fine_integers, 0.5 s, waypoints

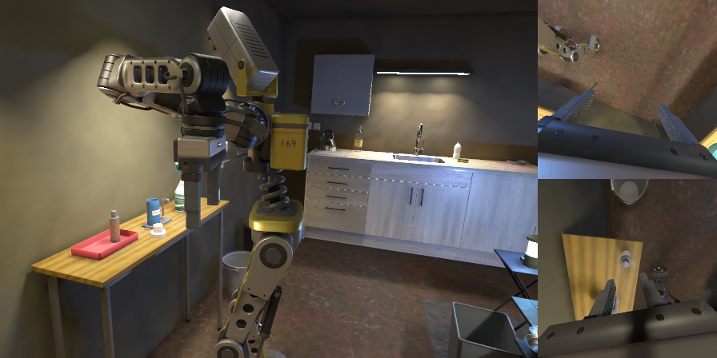R 301 -567 195, 0 1 -100, -99 -10 0, 42. L 57 571 343, 0 0 -100, 0 100 0, 110. Base. Camera -85 1093 517, 7 -97 -22, -100 -8 4
30083,-56742,19528,-23312,21011,108,4221,5712,57141,34290,3,31414,-7,11000,0,0,0

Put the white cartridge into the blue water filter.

30403,-58158,14164,-23348,21041,-13,4221,5712,57145,34292,3,31416,0,11000,-7,-1,-1
